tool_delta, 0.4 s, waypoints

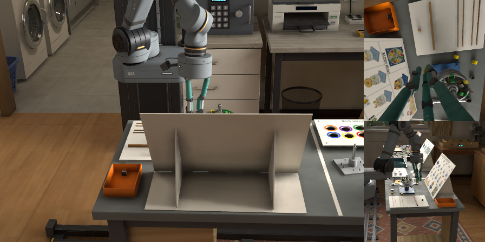R 9 667 1352, -6 99 -11, -51 6 86, 17. Base. Camera 1593, -2 45 90, 100 4 0

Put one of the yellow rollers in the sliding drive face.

R463499445507517507495 B500500500
